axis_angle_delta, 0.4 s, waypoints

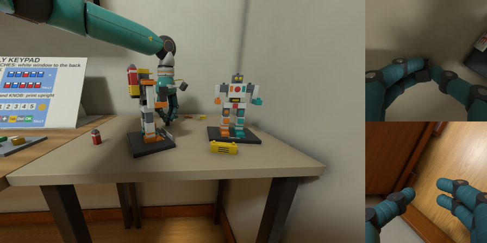R -127 -243 275, -62 -1 -78, 52 74 -42, 25, tips 0 -22 145, 12 21 147, -12 21 147. L 600 209 815, 0 1 -100, -96 27 0, 9, tips 0 12 144, 12 -11 145, -12 -16 147. Base. Head 16 17. Camera 183 26 938, 92 27 -29, 28 -96 0

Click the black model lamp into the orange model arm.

right gripper: 2.6; thumb: 0.0 0.1 0.0; index: 0.0 0.0 0.0; middle: 0.0 0.0 0.0
left position: 0.0 0.0 0.7; gripper: 0.0; thumb: 0.0 -0.5 -0.2; index: 0.0 0.0 -0.1; middle: 0.0 0.9 -0.3
base: 0.0 0.0 0.0
head: -0.1 0.1
